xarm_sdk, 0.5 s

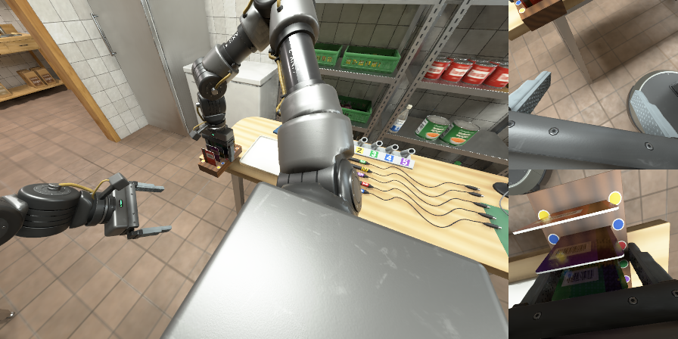R 431 -472 65, 0 0 -100, 100 -3 0, 87. L 430 -185 88, -27 -64 -72, -74 62 -27, 110. Camera 87 -72 500, 31 -63 -71, -90 -44 0
right.set_servo_cartesian([430.7, -472.2, 64.6, 179.9, 0.1, 88.1])
right.set_gripper_position(676)
left.set_servo_cartesian([429.9, -185.4, 87.9, -159.5, -39.8, -143.2])
left.set_gripper_position(850)

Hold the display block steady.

right.set_servo_cartesian([421.5, -411.6, 48.3, 180.0, 0.1, 90.3])
right.set_gripper_position(587)
left.set_servo_cartesian([421.8, -246.6, 43.8, -162.5, -66.1, -115.9])
